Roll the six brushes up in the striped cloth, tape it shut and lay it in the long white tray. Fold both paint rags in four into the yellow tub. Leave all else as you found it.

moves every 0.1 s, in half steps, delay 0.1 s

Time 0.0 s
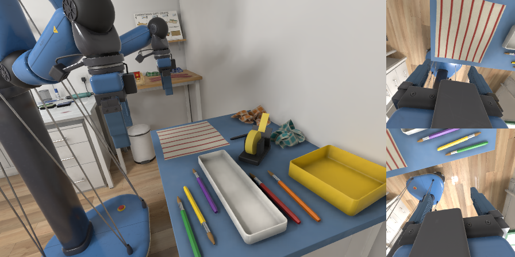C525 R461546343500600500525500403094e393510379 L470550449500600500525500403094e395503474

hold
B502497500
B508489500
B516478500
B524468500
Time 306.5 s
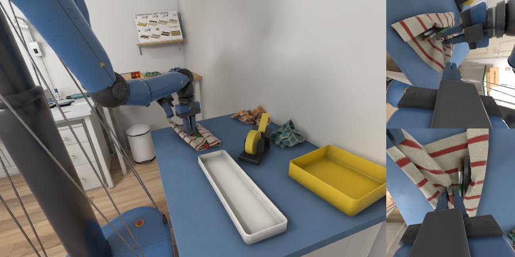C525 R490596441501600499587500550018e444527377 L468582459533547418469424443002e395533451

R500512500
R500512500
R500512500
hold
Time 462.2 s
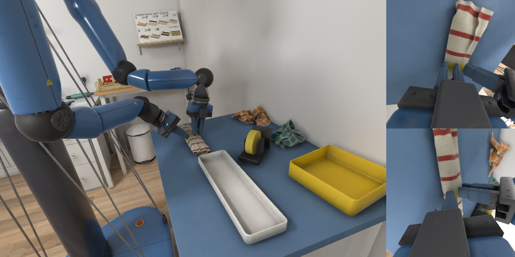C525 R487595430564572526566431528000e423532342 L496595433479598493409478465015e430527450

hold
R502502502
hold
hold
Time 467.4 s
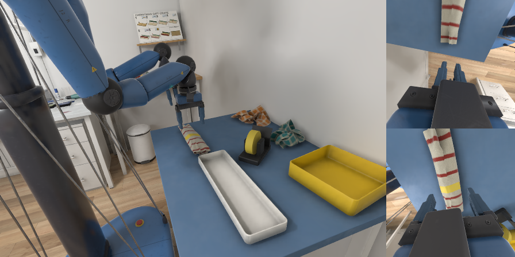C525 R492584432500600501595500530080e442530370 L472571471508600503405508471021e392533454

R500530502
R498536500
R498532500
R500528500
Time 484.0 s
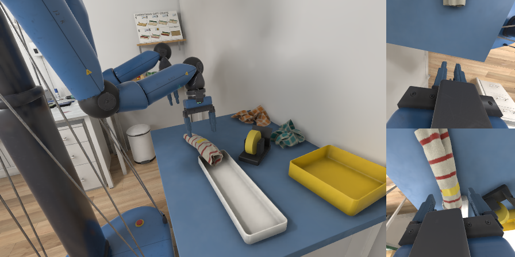C525 R502584411506598482595500531082e441530366 L472571471508600503405508471021e392533454

R500520500498500500500
R500520498
R500522498
R502524498
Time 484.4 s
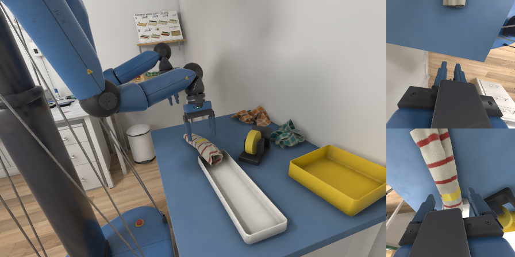C525 R502588411506598480595500531082e442530366 L472571471508600503405508471021e392533454

R501524496
R501524494
R502526491
R502526489
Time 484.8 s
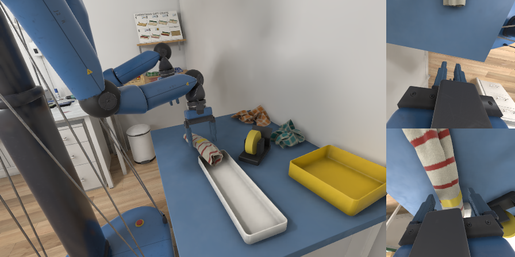C525 R502594410506598480595500531082e442530366 L472571471508600503405508471021e392533454

R502526489
R503516493
hold
hold
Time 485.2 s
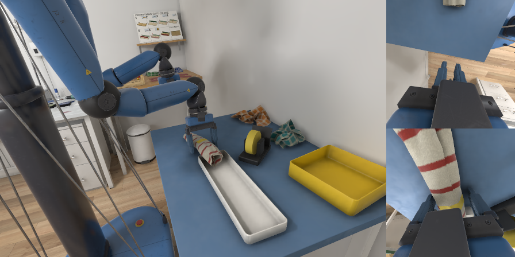C525 R503599408506598480595500531082e442530366 L472571471508600503405508471021e392533454

R498500500500500500495
hold
R500500500500500500495
hold
R500498500
R500498500500500500495
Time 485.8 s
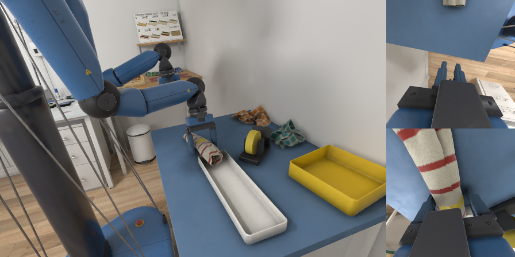C525 R503599408506598480595500531077e442530366 L472571471508600503405508471021e392533454

hold
R500500500500500500495
hold
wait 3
R500500500500500500495
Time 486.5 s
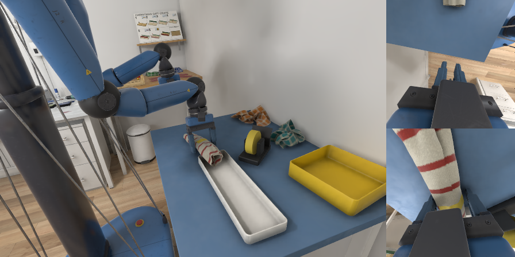C525 R503599408506598480595500531072e442530366 L472571471508600503405508471021e392533454

hold
R500498500500500500495
hold
R500500500500500500495
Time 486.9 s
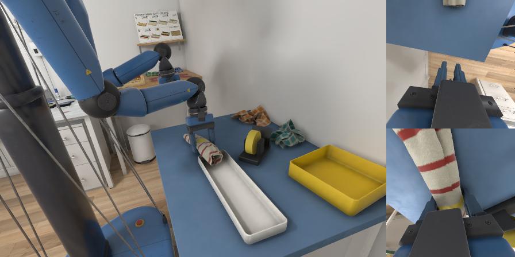C525 R503599408506598480595500531062e442530366 L472571471508600503405508471021e392533454

hold
R500500500502500500495
hold
R498500498500500500495
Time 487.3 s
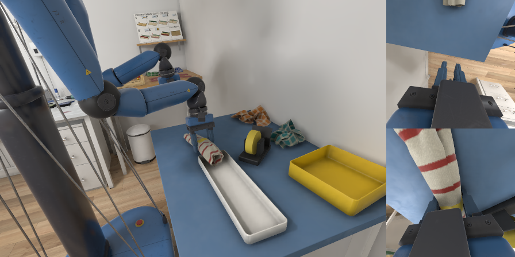C525 R503599408506598481595500531052e442530365 L472571471508600503405508471021e392533454

hold
R500498500500500500495
hold
R500500500500500500495
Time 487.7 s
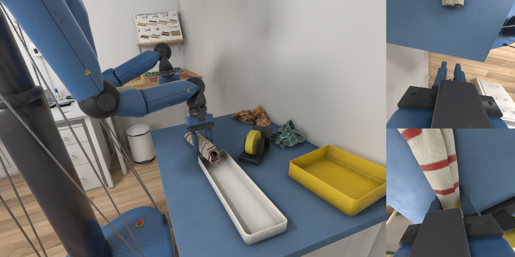C525 R503599408506598480595500531043e441531365 L472571471508600503405508471021e392533454

hold
R500500500500500500495
R500500500
R498506498498500500495
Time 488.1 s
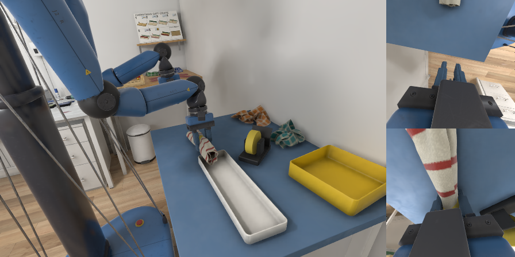C525 R503598409507598481595500531035e442530365 L472571471508600503405508471021e392533454

hold
R499506496500498500495
hold
hold
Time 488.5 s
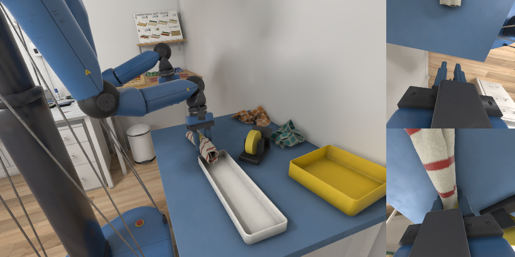C525 R503598409507598481595499531033e441530365 L472571471508600503405508471021e392533454

hold
R498508498498502502495
R498508498498502502490
R500504498500500500490
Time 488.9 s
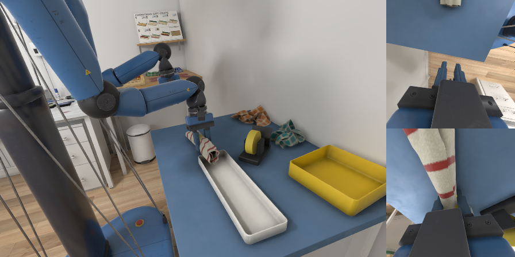C525 R503598409506598480595500531030e441530365 L472571471508600503405508471021e392533454

R504504499500500500490
R504502499500500500490
R502500500500500500490
R500500500500500500490
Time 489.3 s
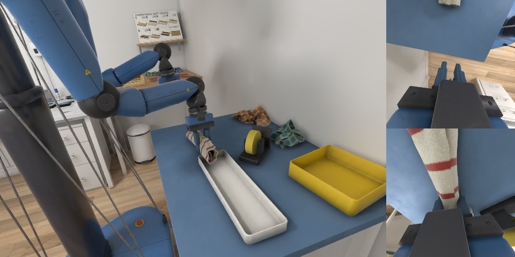C525 R503599408507598480595500531028e441531365 L472571471508600503405508471021e392533454

hold
R500498498
hold
R500498500
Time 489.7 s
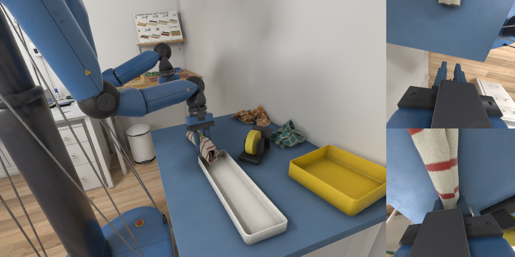C525 R503598408507598480595500531028e441531365 L472571471508600503405508471021e392533454

hold
R500496502
hold
hold
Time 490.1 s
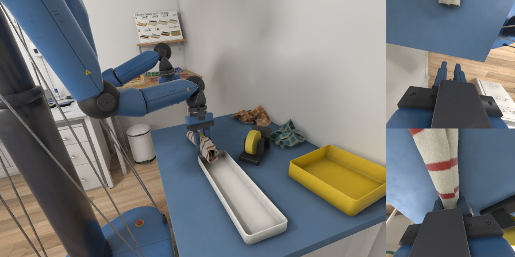C525 R503598409507598480595500531028e441531365 L472571471508600503405508471021e392533454

R500498500
R500496500
hold
R498498500
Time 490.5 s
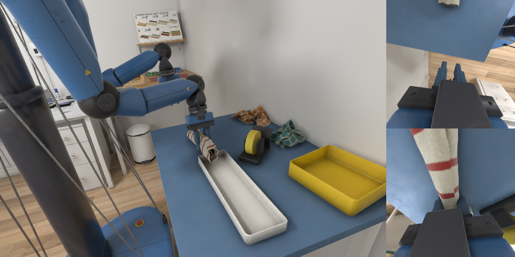C525 R503598409507598480595500531028e441531365 L472571471508600503405508471021e392533454

hold
R500498500
R500496500
hold
R500498500
R500498500
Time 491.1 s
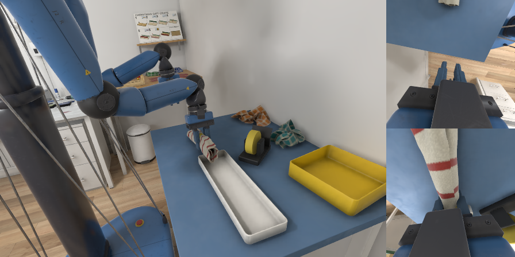C525 R503597409507598480595500531028e441531365 L472571471508600503405508471021e392533454

hold
R500496500
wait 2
R500498502
hold
R500498500
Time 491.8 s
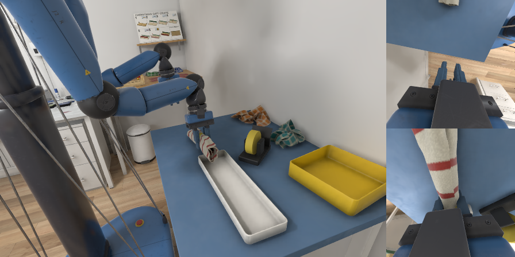C525 R502597409507598480595500531028e441531365 L472571471508600503405508471021e392533454

hold
hold
R500496502
R498492502502500502500
R498490502504500501500
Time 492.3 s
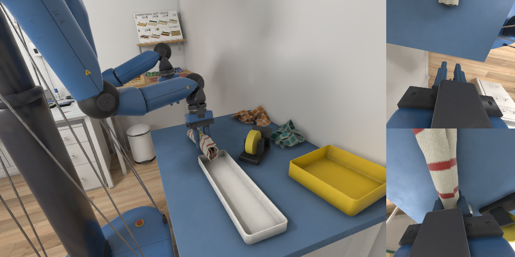C525 R502596409507598481595500531028e441531365 L472571471508600503405508471021e392533454

R500492502504500501500
R500492502504500501500
R500490502504500501500
R500490500504500501500
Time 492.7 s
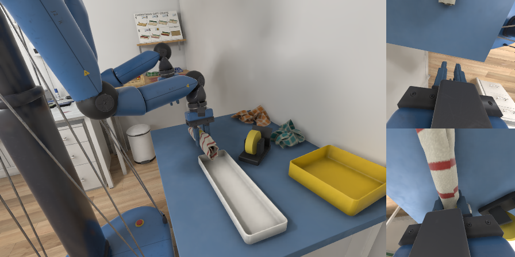C525 R502594409506599484595500531028e441531365 L472571471508600503405508471021e392533454

R500490500505500503500
R500490502507502503500
R500490502507502503500
R500488500507500503500
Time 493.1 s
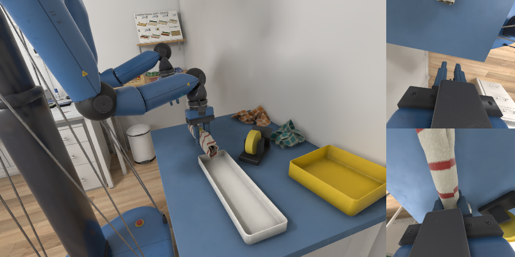C525 R502592410504599488595500531028e440531364 L472571471508600503405508471021e392533454

R502488500507500503500
R500488500507500503500
R500488500506500501500
R500494500504500501500
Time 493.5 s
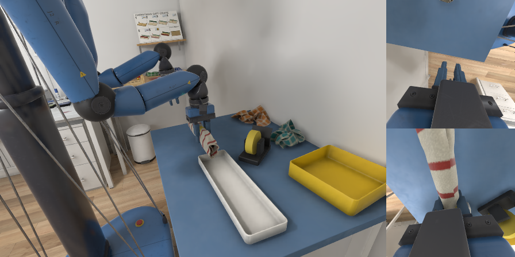C525 R503589410502600493595500531028e440531363 L472571471508600503405508471021e392533454

hold
hold
hold
hold
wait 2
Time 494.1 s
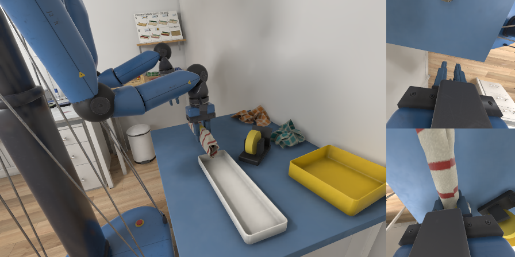C525 R503589410501600495595500531028e440531362 L472571471508600503405508471021e392533454

hold
R502494489504500499500
R506492480506502501500
R507492476507502503500
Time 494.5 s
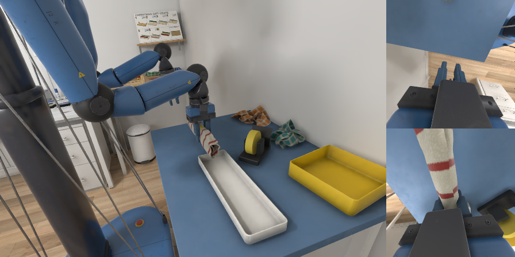C525 R503589409502600496595500531027e439531361 L472571471508600503405508471021e392533454

R509494476507500503500
R510496471
R510498467
R511500465
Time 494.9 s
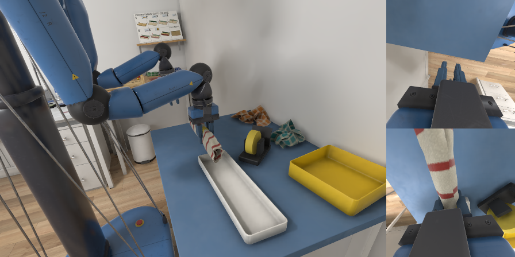C525 R505588403500600500595500530027e438532359 L472571471508600503405508471021e392533454

R512500461
R514498456
R513498454
R513500454
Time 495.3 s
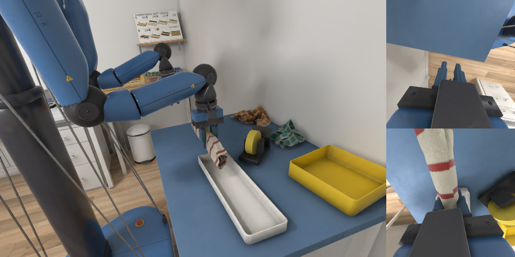C525 R508588394500600500595500530027e437532357 L472571471508600503405508471021e392533454

R515500452
R517498452
R515498452
R514500450
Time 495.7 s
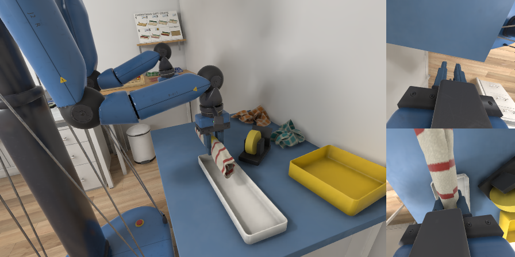C525 R511588384500600500595500530027e437532355 L472571471508600503405508471021e392533454

R514500450
R515500454
R514500456
R514500458
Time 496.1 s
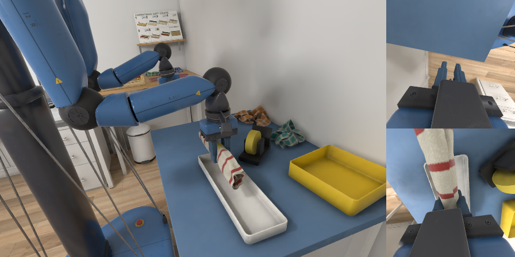C525 R515588373500600500595500530027e437532354 L472571471508600503405508471021e392533454

R512498461
R511498463
R509500465
R508502470
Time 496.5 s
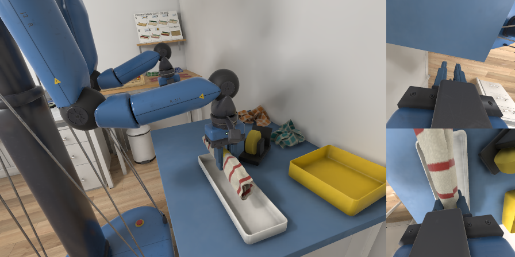C525 R518588364500600500595500530027e439532353 L472571471508600503405508471021e392533454

R507502476
R508504478
R508506480
R507508482
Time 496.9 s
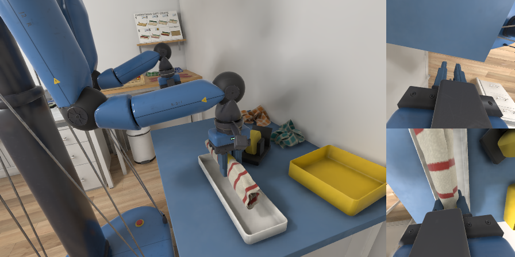C525 R520589358500600500595500530027e440532352 L472571471508600503405508471021e392533454

R505508485
R502504491
hold
R498500500
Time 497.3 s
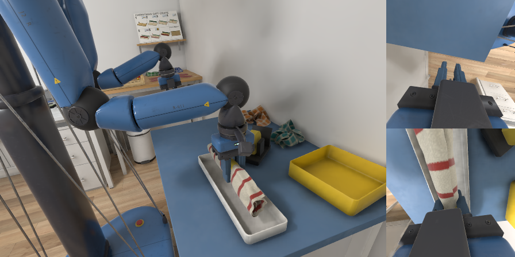C525 R521591355500600500595500530027e441532352 L472571471508600503405508471021e392533454

hold
hold
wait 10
R500498500500502500504
hold
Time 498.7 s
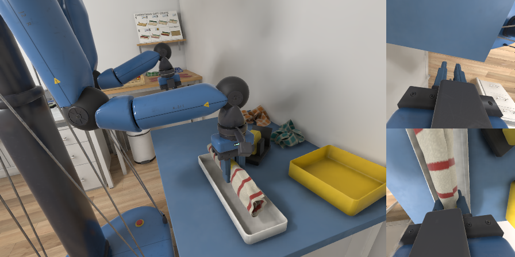C525 R521591355500600500595500530027e441532352 L472571471508600503405508471021e392533454

R500500500500500500500
hold
hold
hold
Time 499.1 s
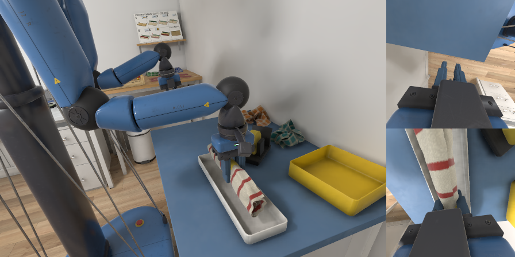C525 R521591355500600500596500530028e441532352 L472571471508600503405508471021e392533454

R500504500
R500512500
R500516500
R500516500
R500514500
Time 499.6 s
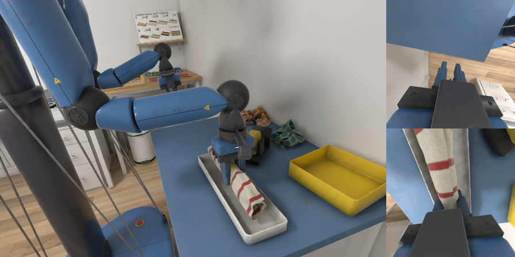C525 R521593355500600500596500530028e441532352 L472571471508600503405508471021e392533454

R500514500
hold
hold
hold
